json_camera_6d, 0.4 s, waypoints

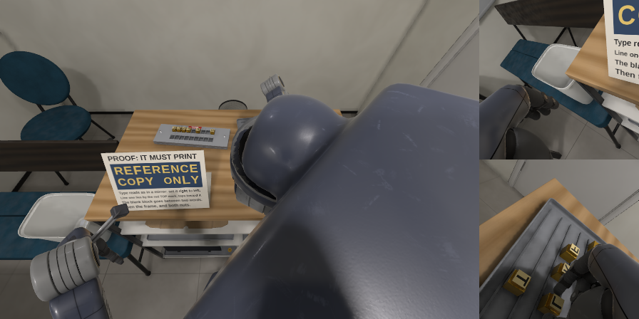R 226 -157 867, 0 59 81, 99 -10 8, 13, tips 15 27 125, 15 66 125, 7 44 74, -10 40 66, -22 40 59. L -353 230 502, 0 59 81, 88 38 -28, 96, tips 15 12 123, 21 -106 124, 4 -106 125, -13 -107 122, -28 -104 102. Base. Head -62 54. Camera 639, 0 -59 -81
{"right": {"position": [0.226, -0.157, 0.867], "rotation": [-0.130, -0.802, 0.583, 0.992, -0.104, 0.078], "gripper": 0.013, "thumb": [0.015, 0.027, 0.125], "index": [0.015, 0.066, 0.125], "middle": [0.007, 0.044, 0.074], "ring": [-0.010, 0.040, 0.066], "little": [-0.022, 0.040, 0.059]}, "left": {"position": [-0.353, 0.230, 0.502], "rotation": [0.468, -0.715, 0.519, 0.884, 0.379, -0.276], "gripper": 0.096, "thumb": [0.015, 0.012, 0.123], "index": [0.021, -0.106, 0.124], "middle": [0.004, -0.106, 0.125], "ring": [-0.013, -0.107, 0.122], "little": [-0.028, -0.104, 0.102]}, "base": [0.000, 0.000, 0.000], "head": [-1.083, 0.943]}

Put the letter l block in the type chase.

{"right": {"position": [0.226, -0.157, 0.867], "rotation": [-0.145, -0.801, 0.580, 0.989, -0.118, 0.085], "gripper": 0.004, "thumb": [0.015, 0.032, 0.125], "index": [0.016, 0.059, 0.126], "middle": [0.007, 0.043, 0.074], "ring": [-0.010, 0.040, 0.066], "little": [-0.021, 0.039, 0.060]}, "left": {"position": [-0.354, 0.231, 0.502], "rotation": [0.468, -0.716, 0.518, 0.884, 0.379, -0.275], "gripper": 0.096, "thumb": [0.015, 0.012, 0.123], "index": [0.021, -0.106, 0.124], "middle": [0.004, -0.106, 0.125], "ring": [-0.013, -0.107, 0.122], "little": [-0.028, -0.104, 0.102]}, "base": [0.000, 0.000, 0.000], "head": [-1.081, 0.942]}
